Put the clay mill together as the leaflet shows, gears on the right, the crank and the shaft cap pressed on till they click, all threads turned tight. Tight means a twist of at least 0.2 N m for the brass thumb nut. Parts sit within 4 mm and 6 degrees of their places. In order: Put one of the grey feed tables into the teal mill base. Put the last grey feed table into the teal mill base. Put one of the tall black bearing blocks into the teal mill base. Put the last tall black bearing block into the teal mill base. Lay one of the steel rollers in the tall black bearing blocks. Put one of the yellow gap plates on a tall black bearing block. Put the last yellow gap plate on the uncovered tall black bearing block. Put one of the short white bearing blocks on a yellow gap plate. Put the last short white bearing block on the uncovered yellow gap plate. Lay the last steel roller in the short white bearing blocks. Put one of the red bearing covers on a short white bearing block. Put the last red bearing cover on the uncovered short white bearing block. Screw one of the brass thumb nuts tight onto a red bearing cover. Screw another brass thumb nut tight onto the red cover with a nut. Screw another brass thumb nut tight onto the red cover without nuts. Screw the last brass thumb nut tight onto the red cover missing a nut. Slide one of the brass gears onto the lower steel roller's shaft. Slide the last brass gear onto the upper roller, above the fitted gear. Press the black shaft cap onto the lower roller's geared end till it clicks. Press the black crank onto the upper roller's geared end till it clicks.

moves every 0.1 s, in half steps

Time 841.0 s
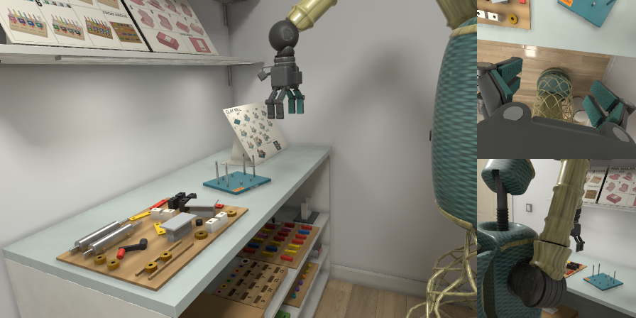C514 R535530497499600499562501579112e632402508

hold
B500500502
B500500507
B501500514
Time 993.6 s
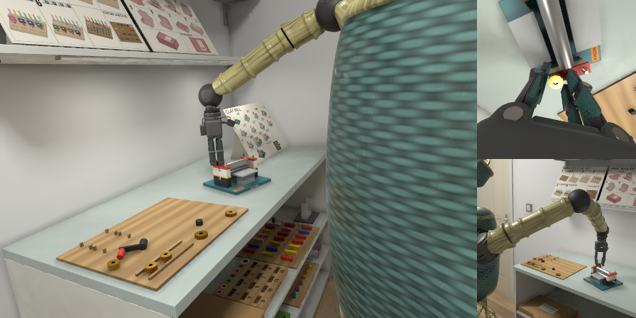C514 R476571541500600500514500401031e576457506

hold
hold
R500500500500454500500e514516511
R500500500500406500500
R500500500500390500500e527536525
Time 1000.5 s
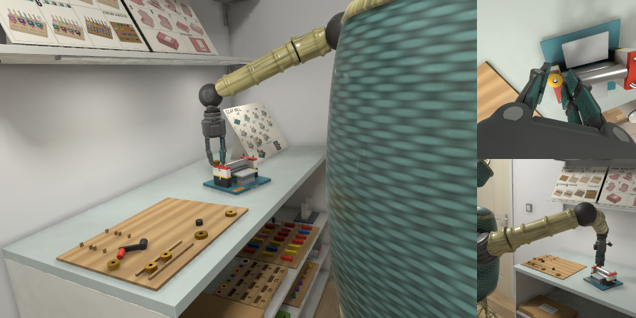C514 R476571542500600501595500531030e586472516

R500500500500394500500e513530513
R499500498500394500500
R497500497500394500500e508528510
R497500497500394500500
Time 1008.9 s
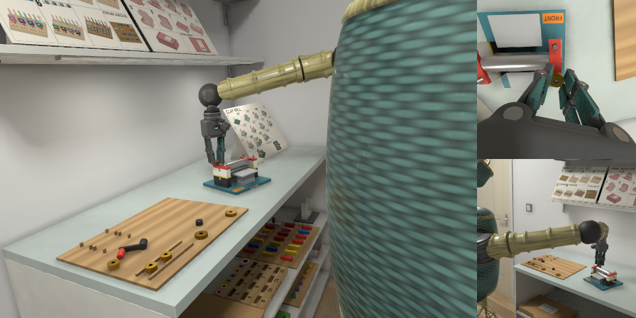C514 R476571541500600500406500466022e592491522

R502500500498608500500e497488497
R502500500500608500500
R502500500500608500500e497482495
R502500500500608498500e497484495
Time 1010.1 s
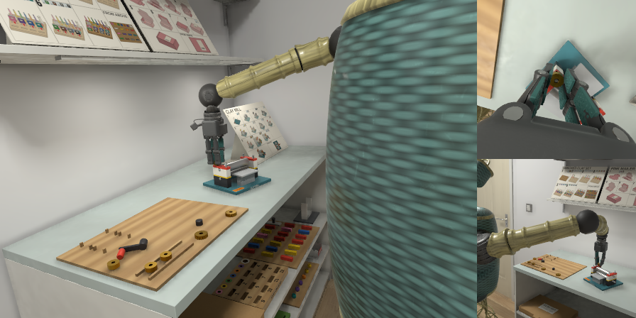C514 R476571541499600500543500590022e588478518

R504500501500610498500
R504500501500608500500e490474489
R504500501500610500500
R504500501498608500500e488476489
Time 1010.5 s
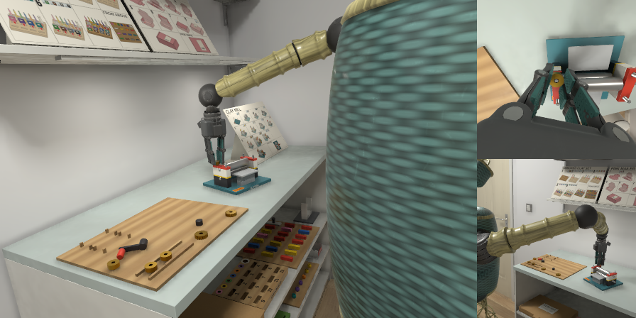C514 R476571541499600501595500532022e586473516

R504500501499608498500e486478489
R504500501500608498500
R504500501500610498500e484468482
R504500501500614498500
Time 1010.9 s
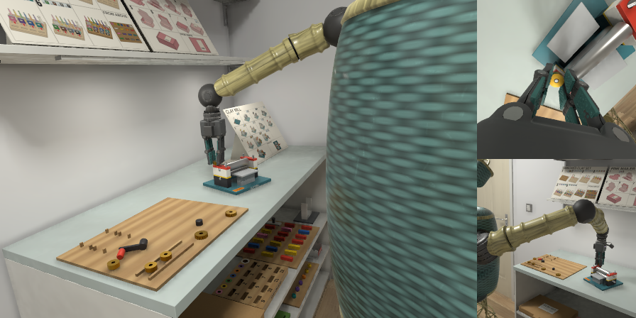C514 R476571541500600500590500456022e583467513

R504500501500606500500e486468482
R504500501500566498500
R504500499500526498500
hold
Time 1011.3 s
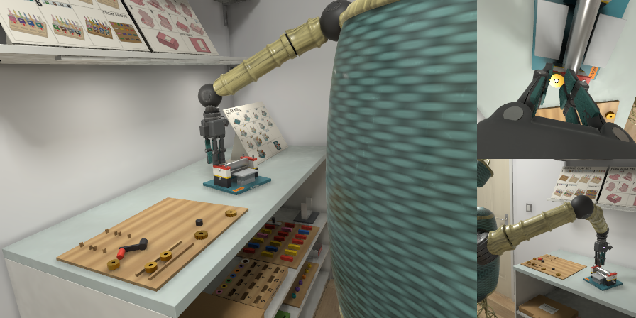C514 R476571541500600500560500420023e580463511

hold
R504500499500506500510
R504500499500506500508
hold
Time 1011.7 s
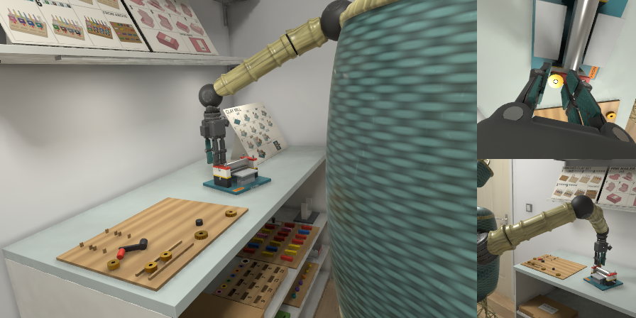C514 R476571541500600500559500419032e581463511

hold
R498494500
R498476500
R497462495500496500500
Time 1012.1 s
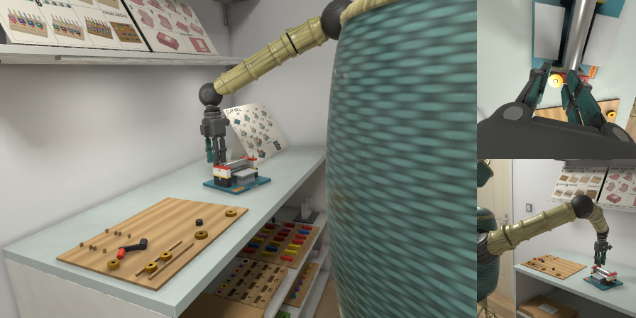C514 R476569542500600500558500418031e581462510

R494466482500486500500e505488495
R488478471500476498500e500496498
R483492459500464498500e494500499
R478504445500454500500e490502500
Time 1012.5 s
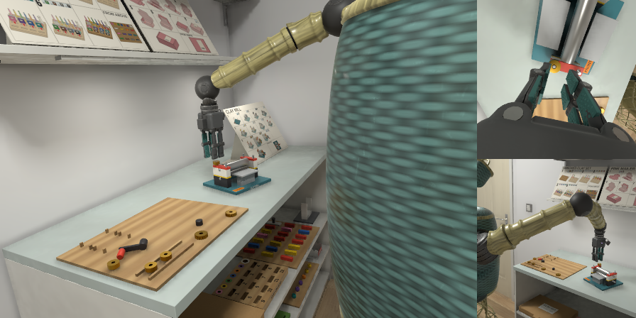C514 R474564536501600500571500430031e581460509

R475508432500444500500e486506499
R474508428500438500503e484506498
R471510421500434500500e482510500
R469510421498434500500e478510499
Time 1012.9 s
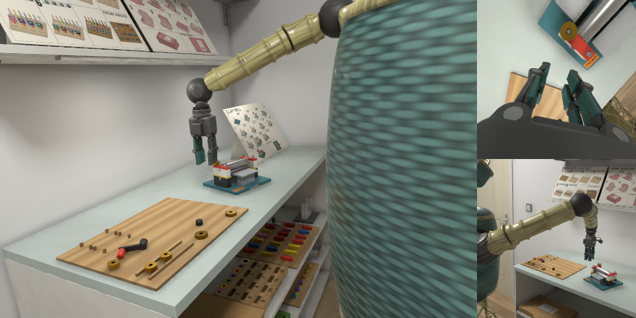C514 R468566521500600501595500468034e578461509

R469510421498432500500e474512498
R469508421500432500500e474512498
R469508421500434500500e470514497
R468510418498434500500e466514496
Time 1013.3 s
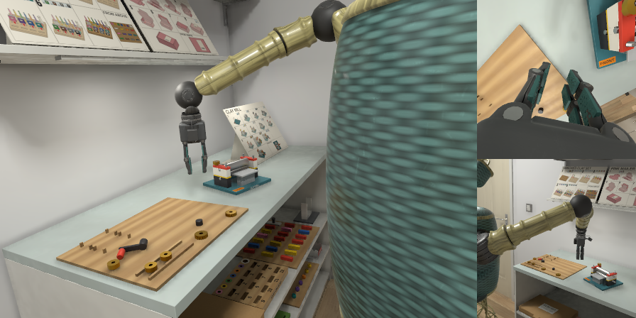C514 R461568504500600501598499518034e571464508

R469510421498432500500e468516497
R469508421500432500500e465516494
R469510421500432500500e463516491
R469508421500434502503e461516491
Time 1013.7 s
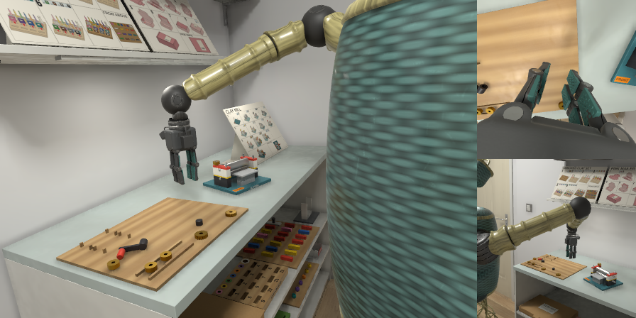C514 R454570487500600501577499564034e563467507

R469510421498434500500e459518490
R471510421498432500500e457520490
R469510421500432500500e456520488
R469508421500434500500e454520485
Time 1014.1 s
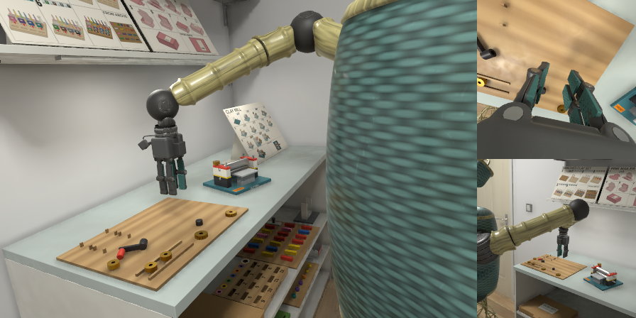C514 R448572470500600501536499593037e554471504

R470510419500432500500e453520483
R469508421498432500500e453520481
R469510421498432500500e453522481
R469510421500434502503e452522478
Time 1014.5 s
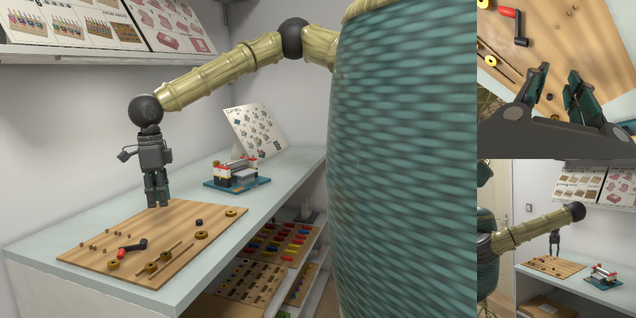C514 R441574453500600500486500599037e543475500

R469508421500434502500e450522476
R471508421500432500500e451524474
R471510423500434500500e451524472
R469510421500432500500e448524467
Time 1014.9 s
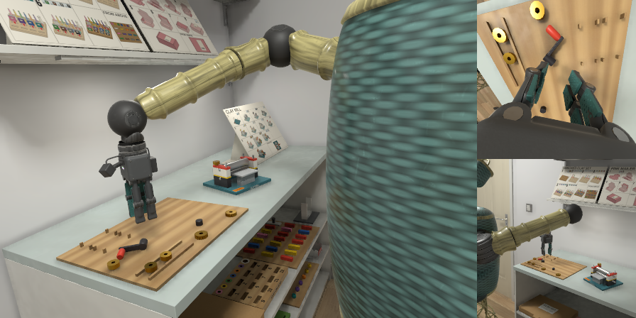C514 R434576436500600500440500580040e532480494

R469510421500432500500e449524465
R471508421500434500500e451526466
R474508428500440500500
R476508437498446501500
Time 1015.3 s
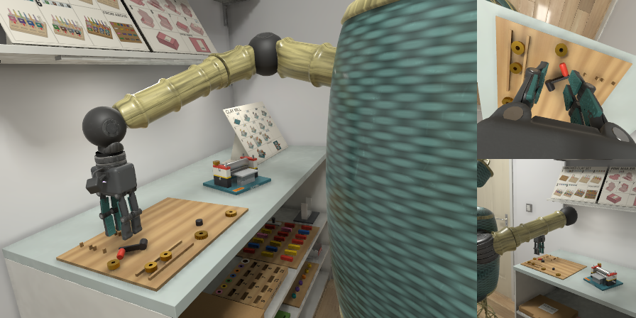C514 R428578419501600500409500542040e520485486

R480510446498454501500
R485514459500464500500e471522477
R491524475500480500500e480524487
R496530489500492502500e489522495
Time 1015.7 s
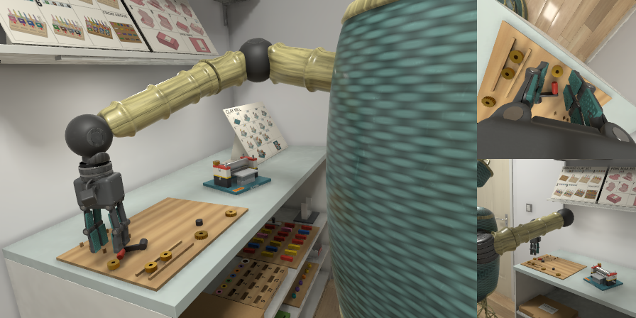C514 R424582410501600500401501516040e514490481

R499520498500498502500
hold
hold
R500502500
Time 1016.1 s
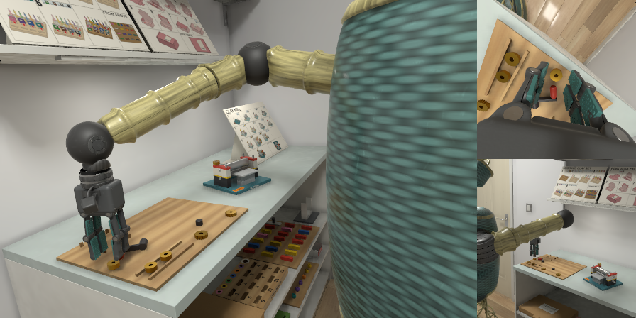C514 R424584410500600500401500515040e514491481

R500516502
R499530504
R499532504
R500528502
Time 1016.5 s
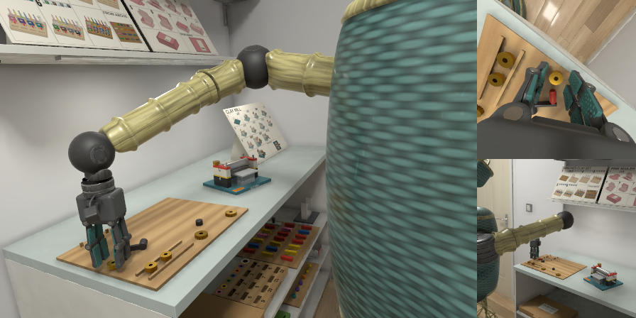C514 R424590411500600500401500515040e513493481

R500518500e498514501
R500508498e500510502
R500502500
hold
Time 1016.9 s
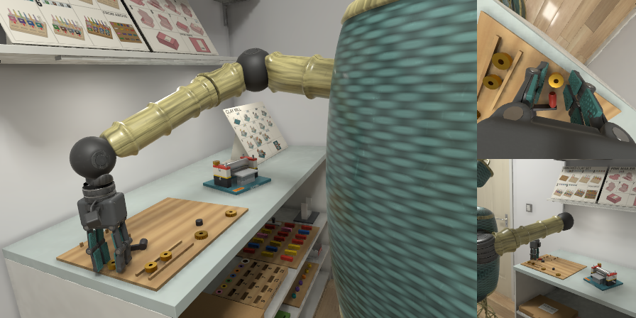C514 R424592411500600500401500515040e513495481

R500500500500500500460
R500500498
hold
hold
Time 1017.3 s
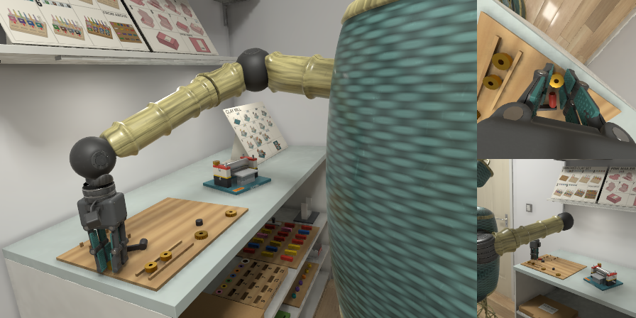C514 R424592410500600500401500515022e513495481

hold
hold
R503482505500498500500
R507466514500494500500
R520464538500486500500e534480531
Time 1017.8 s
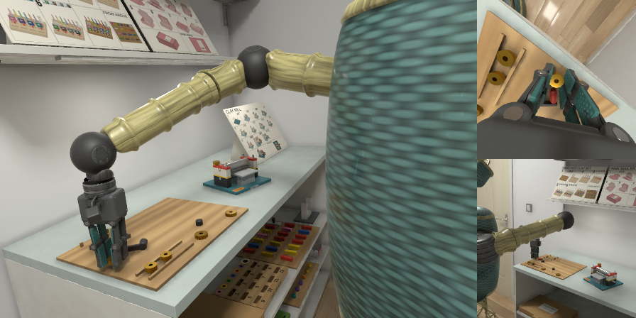C514 R425589412500600500401500513022e514493482

R532472563500480500500e547492546
R540478583500474500500e562492558
R544478593500470498500e568492559
R546478593500468498500e573492558
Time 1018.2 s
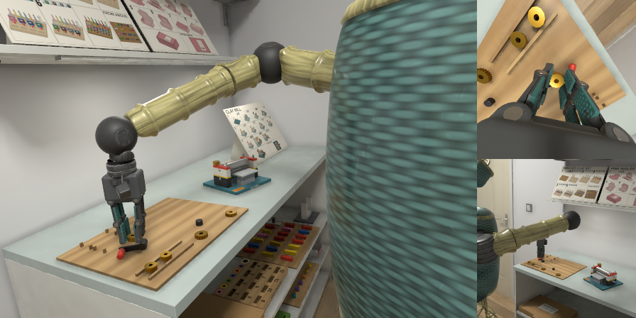C514 R433583428500600500400500495022e527491493

R548478593500468500500e577494557
R548480593500468500500e578494553
R546478593500468498500e575492547
R547478595500468498500e580496545
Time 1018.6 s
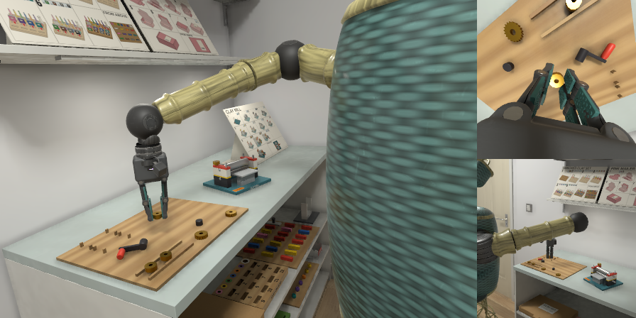C514 R443579448499600500404499471022e544489505

R547478595500468498500e579496541
R547480595500468500500e581500540
R545478595502468500500e578500535
R546480593502468500500e575500530
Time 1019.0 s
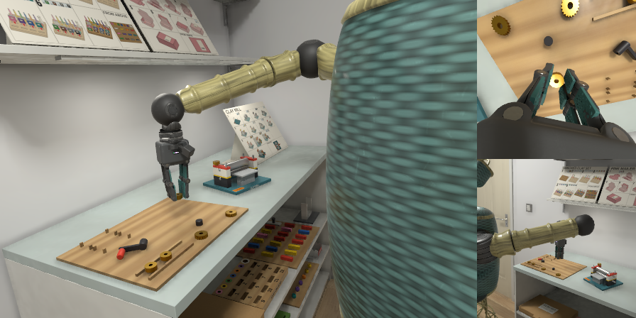C514 R454574469499600500414499449022e562489514

R546478593500468498500e574498526
R546480593500468498500e573502523
R544480593500468500500e571504521
R545478595500468500500e572504519
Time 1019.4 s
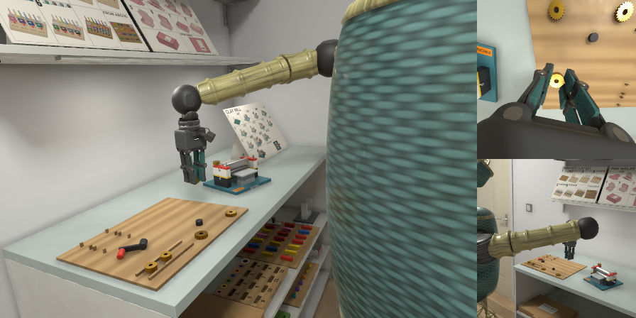C514 R464570489499600499429499429022e578490519

R545478595500468498500e566504516
R545478595502468499500e563504513
R545480595502468500500e561504510
R546478593500468500500e562502508
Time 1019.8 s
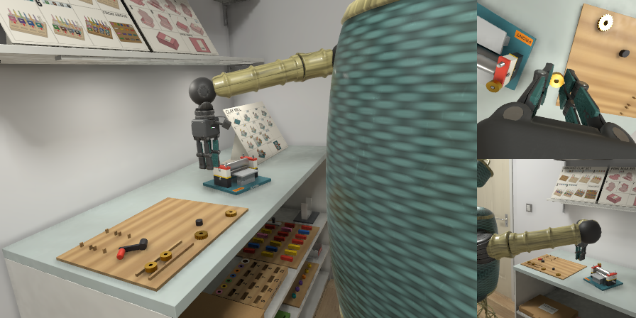C514 R474565510500600499448499414022e592491522

R546478591500470500500e554504507
R540480583502472500500e544502504
R534488572502476499500e534506504
R523502549502484499500
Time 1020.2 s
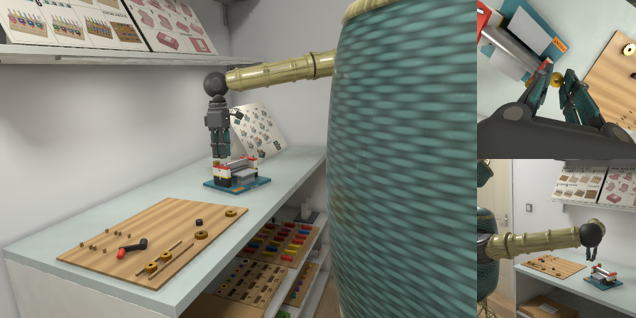C514 R483562528500600499467499406022e602492523

R512518526500490500500
R506518510
R501506502
hold
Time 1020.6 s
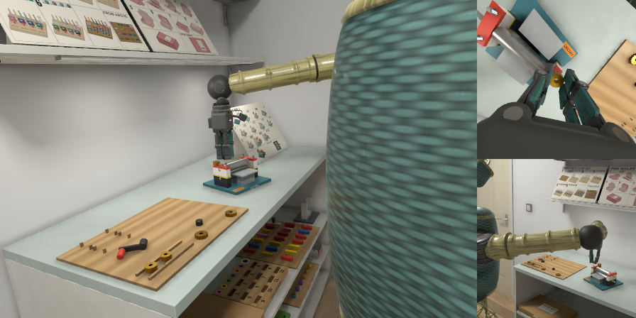C514 R485565532500600499472499404022e604494524

hold
R497498497
R497500497
R498504500
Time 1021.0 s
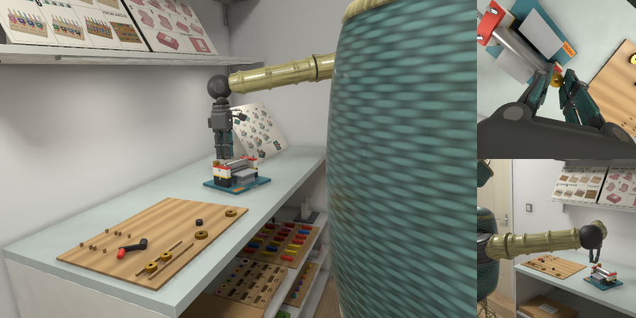C514 R485564532500600499471499404022e604493524

R500510500
R500512500
R498512500
R498512500
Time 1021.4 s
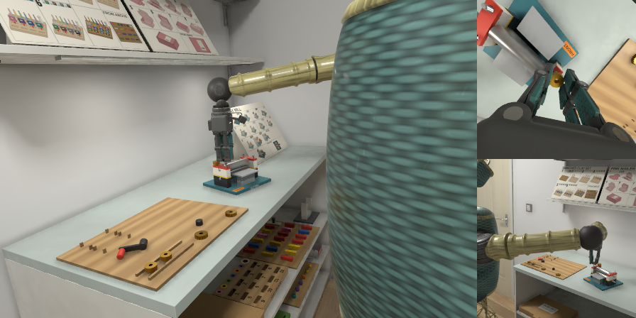C514 R485567532500600499471499404022e603494524

R500514498
R500516498
R500520498
R500522498
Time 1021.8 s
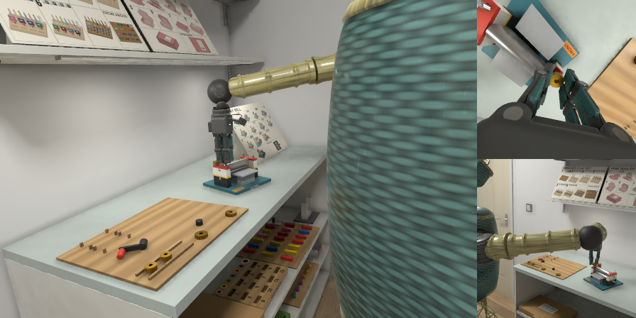C514 R485568532499600500471500404022e603494524

hold
hold
R500510500e500512502
R500500498
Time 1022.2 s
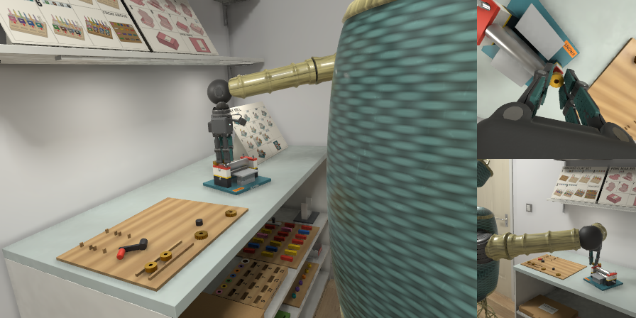C514 R485568532500600500471500404022e603495524

R500490498
R502482499
R500484500
R500492500
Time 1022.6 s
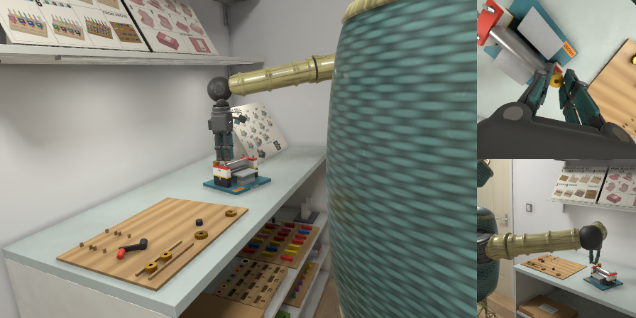C514 R485566532500600499471499404022e603494524

R498500500
hold
R500500498
R502502499
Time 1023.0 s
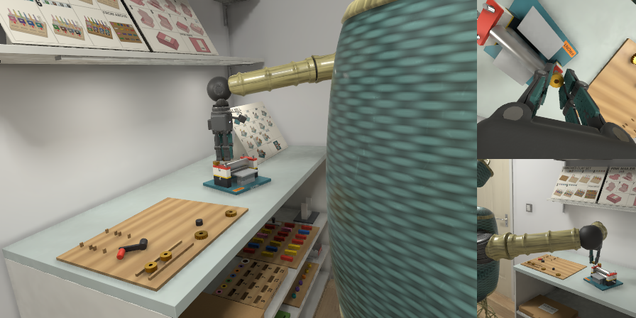C514 R485566532500600499471499404022e603494524

R502508499
R502512500
R502512500
R500512500
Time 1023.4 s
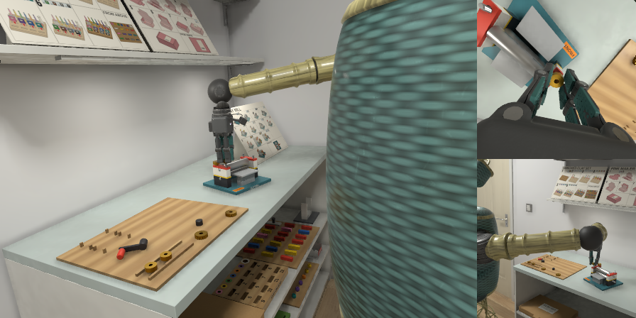C514 R485568532500600499471499404022e604495524

R499512498
R500516498e498512501
R502514500e500512502
R502510500e498508501
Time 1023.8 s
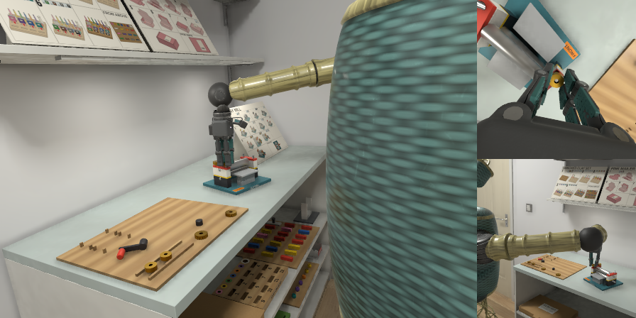C514 R485571532499600500471499404022e604496524

R502506499500500498500e496506501
Re502504500
hold
hold
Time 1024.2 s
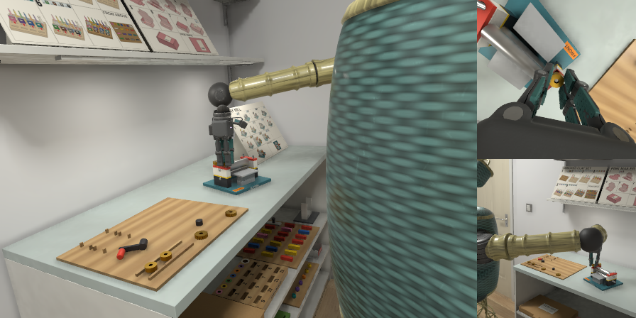C514 R485571532500600500471500404022e604497524

hold
R502506500500506500500
R502506500500542500500
R502506500500582498500e496494499
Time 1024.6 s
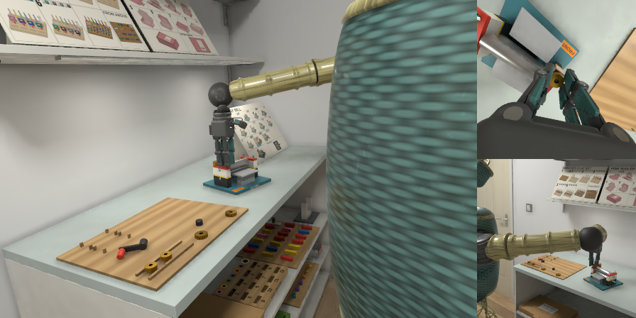C514 R485571532499600500452500412022e604496524

R502506500499600498500
R502506500498604500500e500490498
R502506499500604500500e500492498
R500506498500606500500
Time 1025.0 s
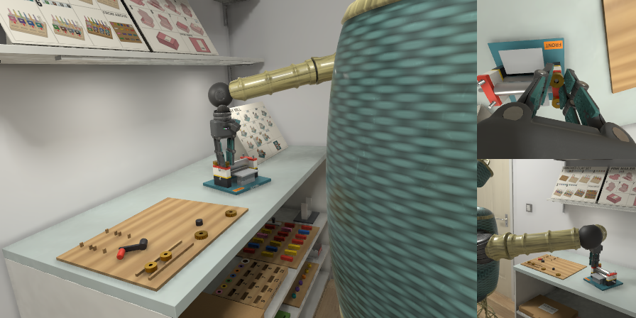C514 R485571532499600500405499469022e603494524

R500506498498604500500e499488498
R500506498498604500500e496494499
R500506498500604500500
R502506499500606500500e499490498
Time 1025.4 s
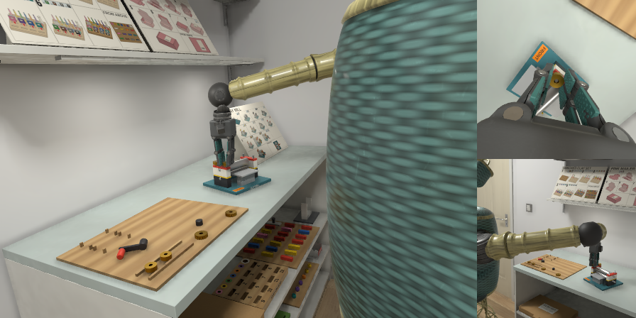C514 R485571532499600500411499545022e602490523

R502506500498604500500
R502506500498604500500e497488497
R500506498500606500500e497488497
R500506498500604500500
